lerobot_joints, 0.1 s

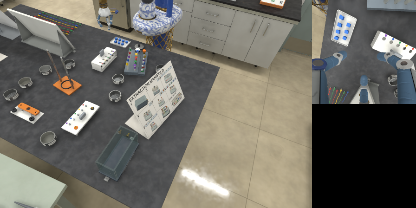R joints -35 29 -57 107 28 59 -39, 478 -74 1033, 0 0 -100, 100 9 0, 73, tips 0 -51 147, 36 21 147, -36 21 147. Torso joints 577. Base. Camera 1468 1089 1924, -52 -35 -78, -59 80 4
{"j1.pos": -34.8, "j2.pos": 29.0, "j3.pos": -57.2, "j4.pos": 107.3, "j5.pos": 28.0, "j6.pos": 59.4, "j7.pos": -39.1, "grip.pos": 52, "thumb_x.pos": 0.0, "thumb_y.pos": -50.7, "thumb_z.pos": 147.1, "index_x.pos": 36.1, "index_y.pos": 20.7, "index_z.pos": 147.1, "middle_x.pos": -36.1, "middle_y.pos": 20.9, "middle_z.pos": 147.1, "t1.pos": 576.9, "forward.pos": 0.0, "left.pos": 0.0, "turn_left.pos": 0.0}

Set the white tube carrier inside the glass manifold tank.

{"j1.pos": -34.1, "j2.pos": 35.8, "j3.pos": -57.3, "j4.pos": 102.1, "j5.pos": 34.2, "j6.pos": 61.2, "j7.pos": -23.2, "grip.pos": 37, "thumb_x.pos": 0.0, "thumb_y.pos": -41.2, "thumb_z.pos": 146.5, "index_x.pos": 25.0, "index_y.pos": 14.6, "index_z.pos": 146.6, "middle_x.pos": -25.1, "middle_y.pos": 14.4, "middle_z.pos": 146.6, "t1.pos": 576.9, "forward.pos": 0.0, "left.pos": 0.0, "turn_left.pos": 0.0}
